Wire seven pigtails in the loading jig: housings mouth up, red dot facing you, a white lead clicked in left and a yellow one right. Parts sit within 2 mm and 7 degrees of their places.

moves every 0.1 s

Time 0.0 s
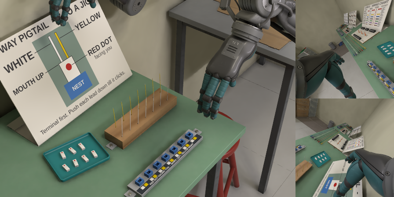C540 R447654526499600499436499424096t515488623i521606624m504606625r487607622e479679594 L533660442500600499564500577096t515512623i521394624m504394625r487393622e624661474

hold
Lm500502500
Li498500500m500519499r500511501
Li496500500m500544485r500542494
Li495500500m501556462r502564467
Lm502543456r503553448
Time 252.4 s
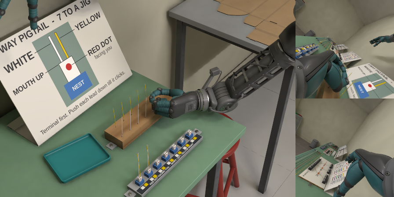C540 R418632475472591469439458433096t515488623i521606624m504606625r487607622e468654576 L495710504408500539538513591000t518462606i519448608m506457574r490460566e600646500

Lt500496500
Lt500498500
Lt500499498i500503498m500500499r500500499
Lt500497498i501505497m500500497r500500497
L500497500
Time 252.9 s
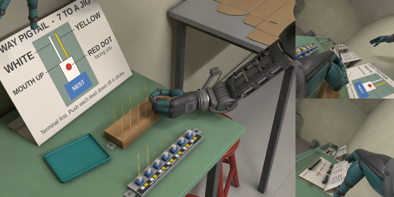C540 R418632475472591469439458433096t515488623i521606624m504606625r487607622e468654576 L495710504408500539538513591000t518460606i519449608m506457573r490460565e600646500

L500491499m500500497r500500497
L501485499t501496498m500500497r500500497
L501480499m500500497
L502479499m500500497r500500497
L504482498
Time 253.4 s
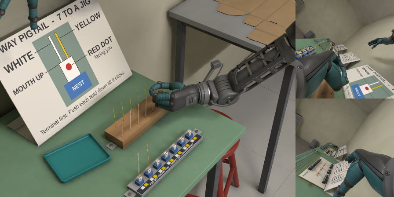C540 R418632475472591469439458433096t515488623i521606624m504606625r487607622e468654576 L496703504408500539538513591000t518460606i519449608m507456568r490460561e606642501

L508489490m500500497r500499498
L511495478500500499500
L510498463499500499500
L507499451499500498500
L503499444499499498500
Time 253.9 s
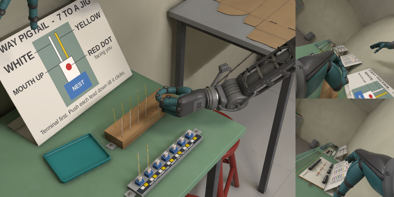C540 R418633475472591469439458433096t515488623i521606624m504606625r487607622e468654576 L500700491408502539539513591000t518460606i519449608m507456565r490459559e612639493

L502499441499499497500
L502499442498499497500
L502499444498500497500
L497500454499500497500
L490501468
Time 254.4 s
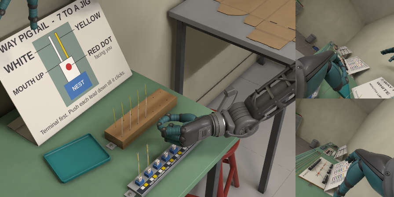C540 R418632475472591469439458433096t515488623i521606624m504606625r487607622e468654576 L500700462408508538539513591000t518460606i519449608m507456565r490459559e614638478

L488502484
hold
L498501499
hold
L500500500
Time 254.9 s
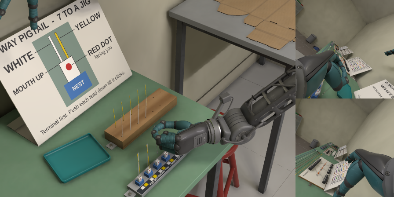C540 R418633475472591469439458433096t515488623i521606624m504606625r487607622e468654576 L496700458408508538539513591000t518460606i519449608m507456565r490459559e611640476

hold
hold
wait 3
L500502495
L501505489
L501505488
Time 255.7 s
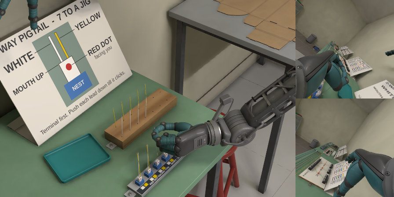C540 R418633475472591469439458433096t515488623i521606624m504606625r487607622e468654576 L496701456408508538539513591000t518460606i519449608m507456565r490459559e611640475

L501504492
L499503497
L497503498
L496503499
L497503499
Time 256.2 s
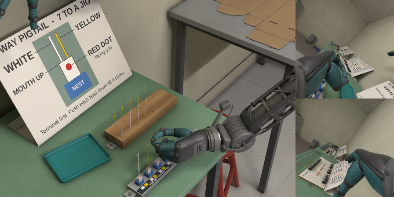C540 R418632475472591469439458433096t515488623i521606624m504606625r487607622e468654576 L496703454408508538539513591000t518460606i519449608m507456565r490459559e609641474

L498502500
L499502500
L499502500
Lt499497498m500499500r500499499
hold
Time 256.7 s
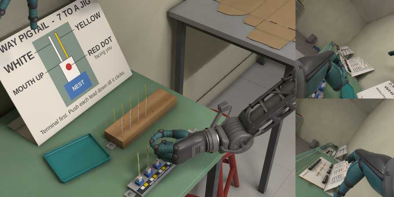C540 R418632475472591469439458433096t515488623i521606624m504606625r487607622e468654576 L495704454408508538539513591000t518460606i519449608m507456565r490458558e608642474

hold
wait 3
L500502500
L500503500
L502503502
L504503504
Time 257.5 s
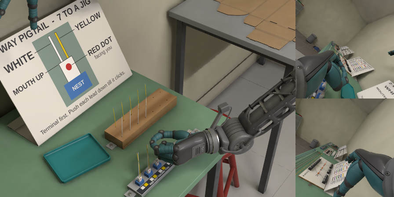C540 R418632475472591469439458433096t515488623i521606624m504606625r487607622e468654576 L496705454408508538539513591000t518460606i519449608m507456565r490458558e608642474

hold
hold
L500500500
hold
hold
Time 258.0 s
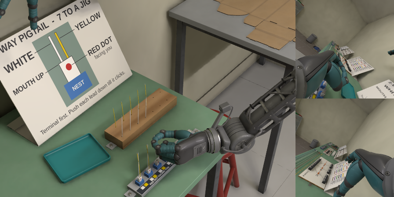C540 R418632475472591469439458433096t515488623i521606624m504606625r487607622e468654576 L496705455408508538539513591000t518460606i519449608m507456565r490458558e608642474

Lt500498499i501502499
Lt500499500i500501500
Lt500502500i500498500
Lt500505500i499495500
Lt500511501i498488500m500500502r500501502
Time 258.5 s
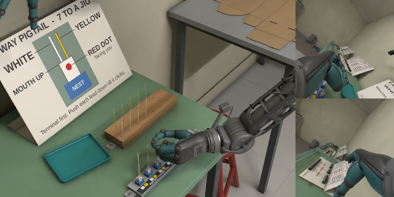C540 R418632475472591469439458433096t515488623i521606624m504606625r487607622e468654576 L496705455408508538539513591000t518463606i519446608m507456565r490458558e608642474

Lt500507500m500499503r500501505
Lm500501507r500501505
Li500498500m500500505r500501505
Lm499501505r500501504
hold
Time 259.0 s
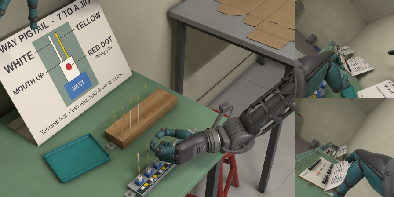C540 R418632475472591469439458433096t515488623i521606624m504606625r487607622e468654576 L496705455408508538539513591007t518468606i518437608m506456573r490460565e608642474

L506500499
L515500498m500500501
L521502508500500501500e510494508
L518503526
L509505545501500502500
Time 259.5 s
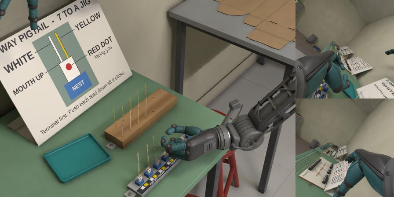C540 R418633475472591469439458433096t515488623i521606624m504606625r487607622e468654576 L503706461408508538539513591006t518468606i518437608m506456574r490460566e611640477

L501505553501500502500
L495506555501500502500
L491506556501500502500
L489506557501501502500
L489506556501501502500
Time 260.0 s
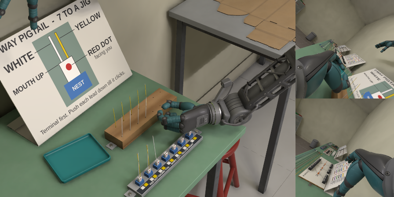C540 R418632475472591469439458433096t515488623i521606624m504606625r487607622e468654576 L501709489408503538538513591006t518468606i518437608m506456574r490460566e608642491

L489505554501500502500
L489505553501500502500
L488504546501501502500
L487503532
L485502519
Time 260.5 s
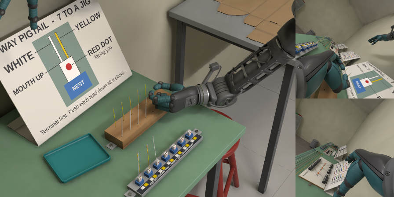C540 R418632475472591469439458433096t515488623i521606624m504606625r487607622e468654576 L495711511408500539538513591006t518468606i518437608m506456574r490460566e600645503

L483501512
L485500507
L492500503
hold
hold
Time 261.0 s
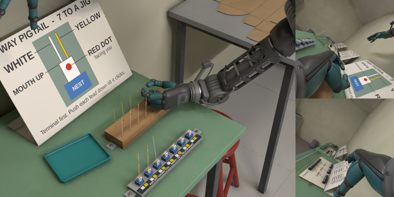C540 R418632475472591469439458433096t515488623i521606624m504606625r487607622e468654576 L490711514408500539539513591006t518468606i518437608m506456574r490460566e595647505

hold
Lt499495500i500505500
hold
Lt500496500i501505500
Li501505500
Li500505500
